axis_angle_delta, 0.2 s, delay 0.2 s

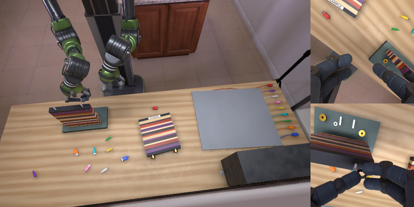R 620 -53 1156, -1 0 -100, -35 94 0, 2, tips 0 -10 129, 12 9 130, -12 8 130. L 596 126 1208, 0 0 -100, 61 -79 0, 31, tips 0 25 145, 12 -24 147, -12 -23 146. Base. Camera 1074 296 1923, -47 3 -88, 7 100 0

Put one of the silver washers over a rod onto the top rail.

right position: 2.2 0.0 0.0; rotation: 0.18 -0.41 0.89 0.8; gripper: 0.0; thumb: 0.0 0.4 -0.2; index: 0.0 -0.2 -0.1; middle: 0.0 -0.2 -0.1
left position: -0.1 0.0 0.0; gripper: 3.1; thumb: 0.0 0.0 0.0; index: 0.0 0.0 0.0; middle: 0.0 -0.1 0.0
base: 0.0 0.0 0.0
